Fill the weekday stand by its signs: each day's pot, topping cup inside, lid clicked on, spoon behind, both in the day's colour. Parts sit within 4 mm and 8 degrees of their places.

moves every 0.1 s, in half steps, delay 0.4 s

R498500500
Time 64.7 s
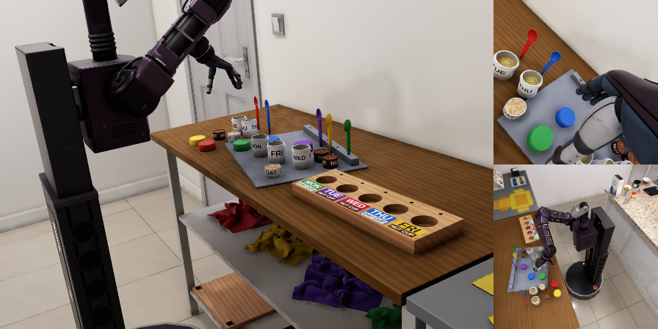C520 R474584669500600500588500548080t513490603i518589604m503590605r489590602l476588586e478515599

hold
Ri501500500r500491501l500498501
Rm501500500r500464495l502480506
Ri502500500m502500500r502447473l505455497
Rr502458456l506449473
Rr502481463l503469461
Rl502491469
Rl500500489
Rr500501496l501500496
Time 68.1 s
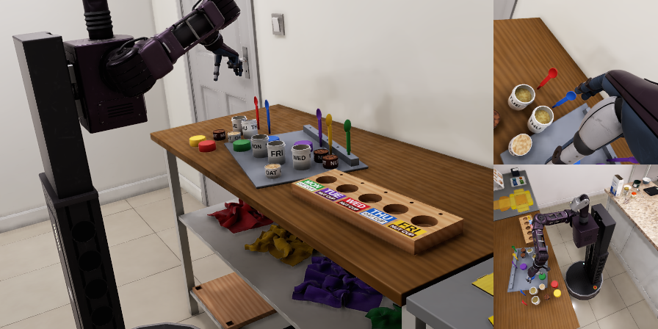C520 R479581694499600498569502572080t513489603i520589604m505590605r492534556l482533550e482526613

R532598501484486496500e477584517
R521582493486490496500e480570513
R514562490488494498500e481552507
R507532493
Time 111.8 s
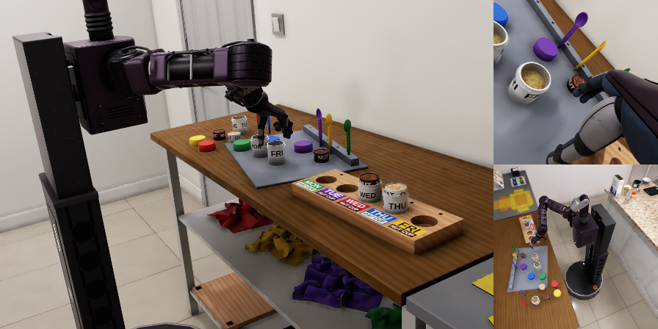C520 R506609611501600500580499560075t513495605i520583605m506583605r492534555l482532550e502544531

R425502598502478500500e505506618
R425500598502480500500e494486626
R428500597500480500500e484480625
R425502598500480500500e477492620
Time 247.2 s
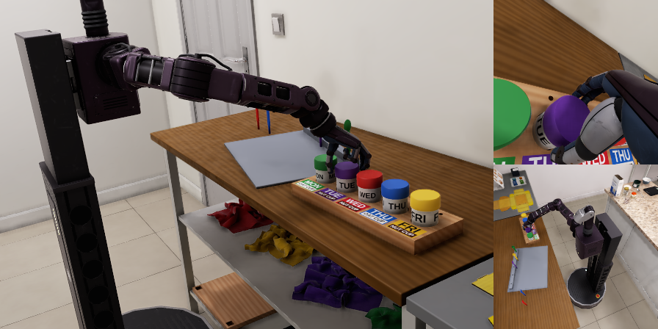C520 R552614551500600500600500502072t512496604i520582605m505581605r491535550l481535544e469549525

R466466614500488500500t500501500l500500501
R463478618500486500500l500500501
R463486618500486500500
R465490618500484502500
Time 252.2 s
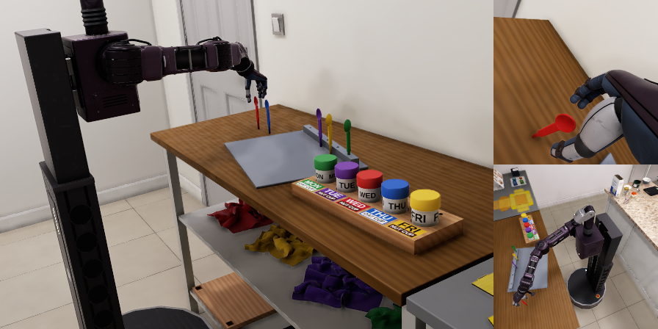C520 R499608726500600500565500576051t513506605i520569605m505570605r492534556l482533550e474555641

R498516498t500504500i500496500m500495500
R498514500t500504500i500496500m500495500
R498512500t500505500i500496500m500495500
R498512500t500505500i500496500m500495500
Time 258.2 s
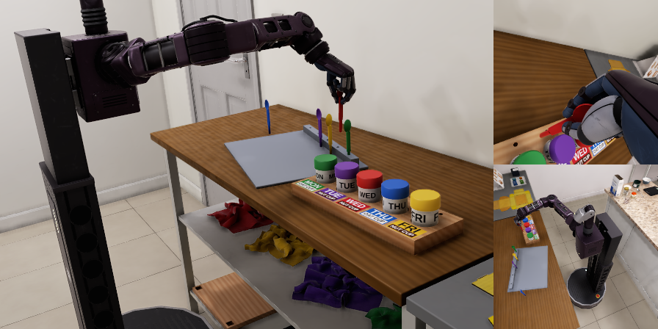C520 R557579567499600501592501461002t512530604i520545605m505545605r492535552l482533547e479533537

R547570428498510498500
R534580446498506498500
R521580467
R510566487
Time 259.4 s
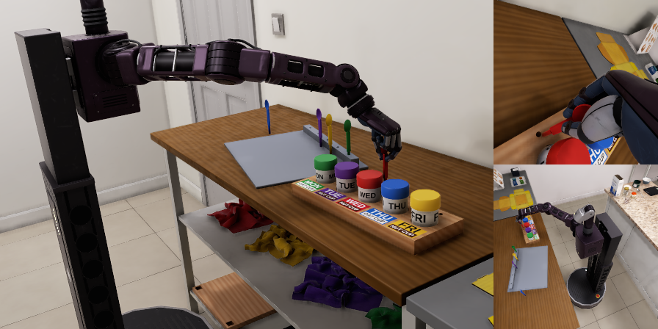C520 R574606540500600500586500449002t512530605i519545605m505545605r492535552l482533547e487545547

R499500508502500498500
R499500510502500498500
hold
hold
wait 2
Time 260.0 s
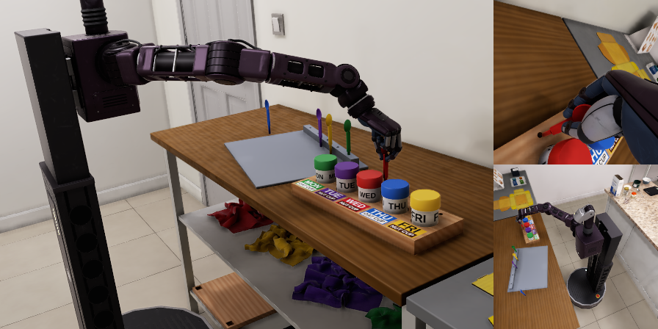C520 R574606541501600502586500449002t512530605i519545605m505545605r492535552l482533547e487546547

hold
hold
R495498503
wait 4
R498500500
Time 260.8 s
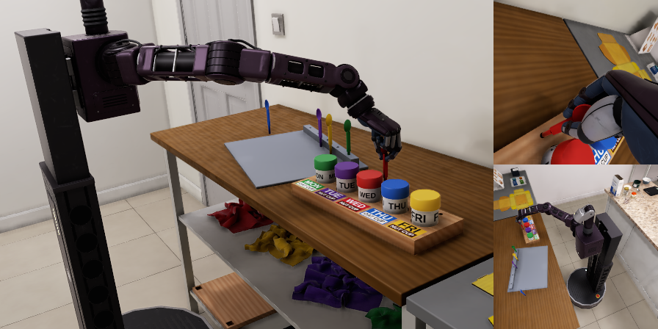C520 R574606541500600502586501449002t512530605i519545605m505545605r492535552l482533547e487545547

R498502500
R498504500
R498506502
R496508501
R496510501
R496510501
R498510502
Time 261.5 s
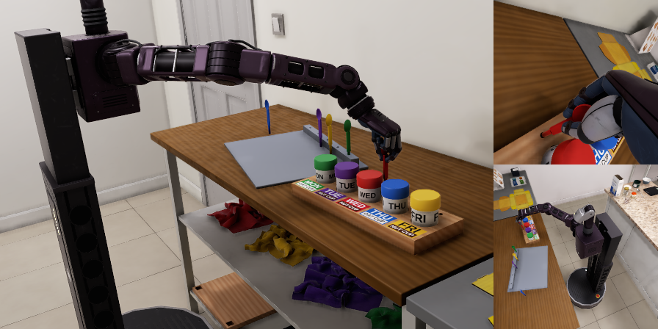C520 R574607541501600502586501449002t512530605i519545605m505545605r492535552l482533547e488546547

R498510502
R498510502
R496510501
R496510501
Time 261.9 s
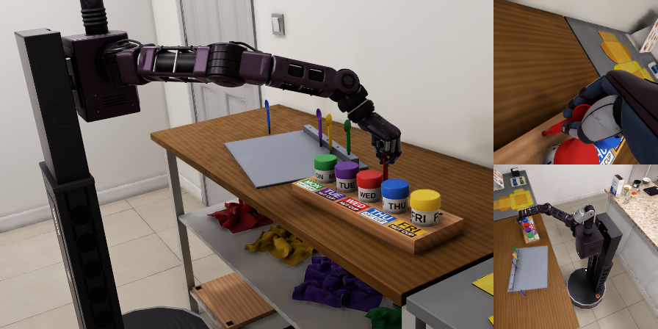C520 R574610541500600502586501449002t512530605i519545605m505545605r492535552l482533547e488547548

R496510501
R498510502
hold
hold
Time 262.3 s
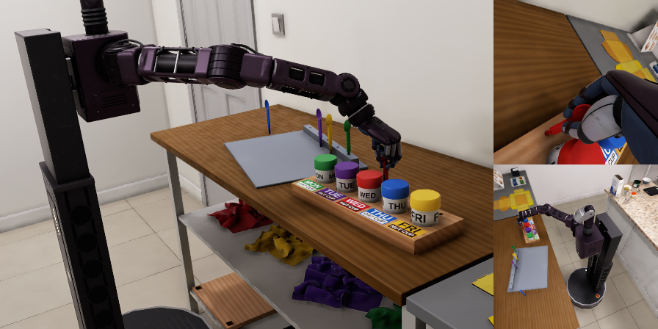C520 R574612541500600502586501449002t512530605i519545605m505545605r492535552l482533547e488548548

R496498501
hold
hold
Rm500499500
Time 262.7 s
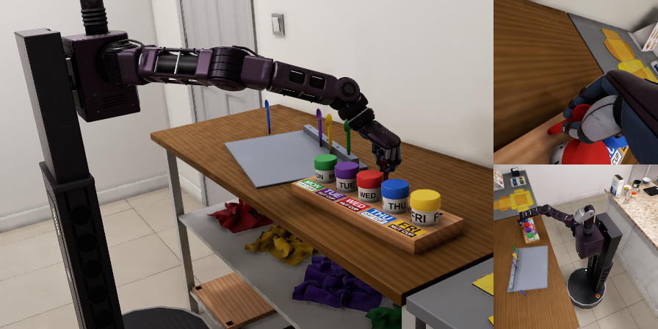C520 R574614541501600502586501449002t512530605i519545605m505545605r492535552l482533547e488549549

Rt500501500i500499500m500499500
Rt500498500i500502500m500502500
Rt500496500i500504500m500504500
Rt500490500i500511500m500511500r500500501l500500501
Rt500488500i500514500m500515500r500500502
Rt500491500l500500501
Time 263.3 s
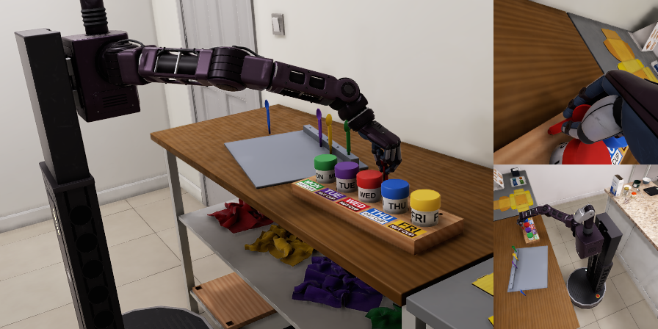C520 R574614541501600502586501449002t512530605i519546605m505545605r492535552l482533547e488549549

Rl500500501
Rr500500501l500500501
hold
Rl501500501
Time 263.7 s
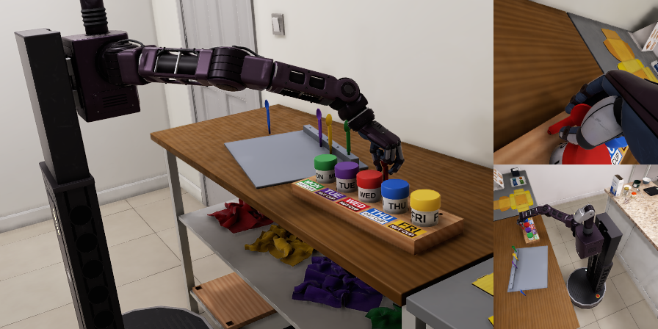C520 R574614541501600502586501449025t512520605i519558605m505558605r492535553l482533548e488549549

Rr500499501
R498494502
R498484502
R496472499
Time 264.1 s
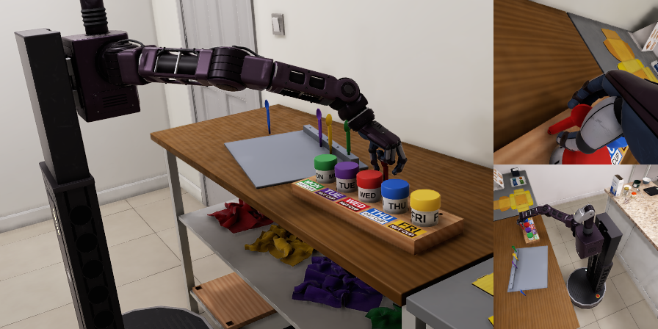C520 R574614541501600502586501449031t512517605i519561605m505561605r492535555l482533549e488549549

R493464495
R491466493
hold
hold
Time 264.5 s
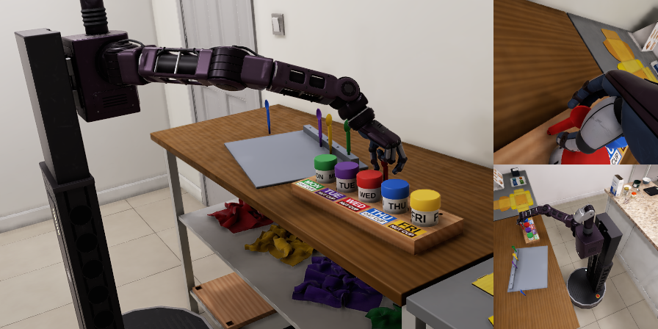C520 R574612541500600502586501449032t512517605i519561605m505561605r492534555l482533550e488548548

R498498502
hold
R496494501t500496500i501505500m500505500
R496476501t500493500i501507500m500507500
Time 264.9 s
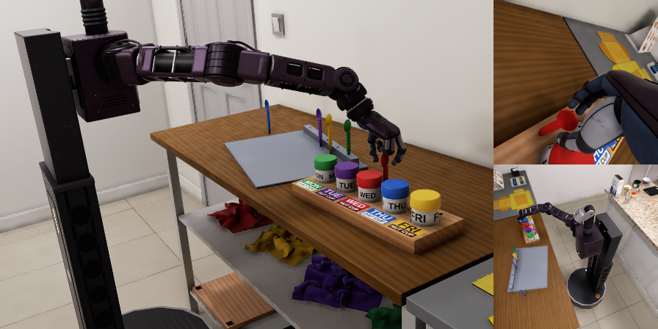C520 R573608539501600502586500449032t512517605i519561605m505561605r492534555l482533550e487546546

R495454505
R492442531502496500500i500503500
R485440561500492500500
R477454592500484500500
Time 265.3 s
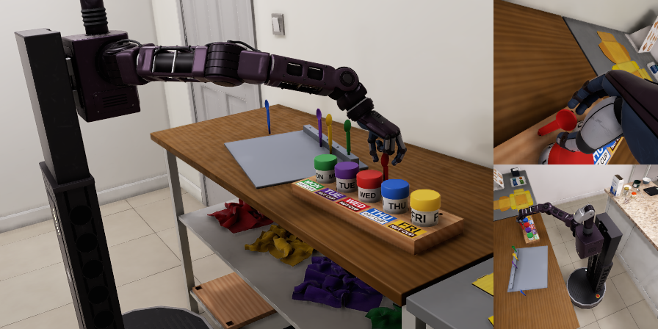C520 R573607539500600502586501449036t512515605i520564605m505564605r492534555l482533550e486545545

R474470609500478500500
R473482617500472500500
R473488621500468500500
R473494619500466500500
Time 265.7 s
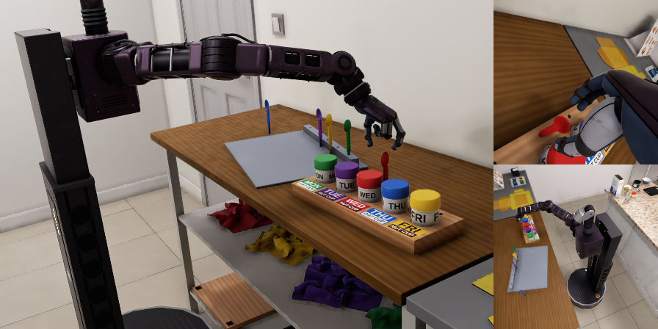C520 R572597547501600502588501452045t512510605i520568605m505568605r492534555l482533550e484540543

R473494621500464500500
R473496621500462500500e516486529
R471498619500460500500
R471498619500460500500
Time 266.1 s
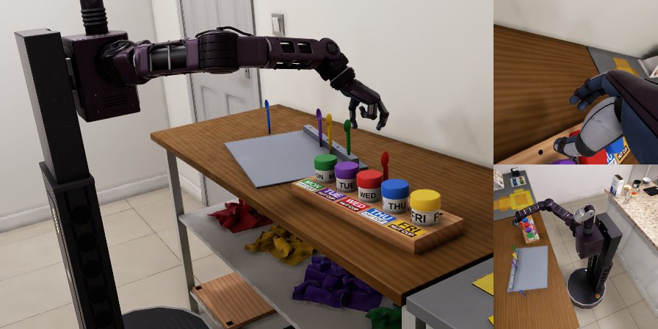C520 R566593570500600502595500470045t512510605i520568605m505568605r492534555l482533550e485538544

R473498621500458500500
R473498621500460500500
R473500621500460500500
R471500619500464500500e522492560
